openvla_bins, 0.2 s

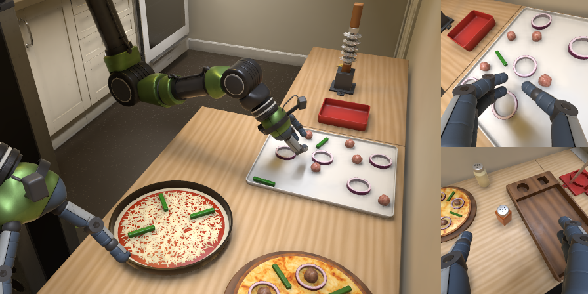R -182 162 488, 43 90 0, -68 33 -65, 126, tips 0 -75 146, 12 74 147, -12 74 147. L 201 -15 1028, 62 38 69, 20 78 -60, 21, tips 0 20 146, 12 -18 147, -12 -18 146. Base. Camera 1439, 0 -82 -57

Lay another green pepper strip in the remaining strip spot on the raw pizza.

128 128 128 128 128 128 255 128 128 128 128 128 128 128 128 128 154 119 148 132 108 115 40 128 128 128 128 128 128 128 128 128 128 128 128
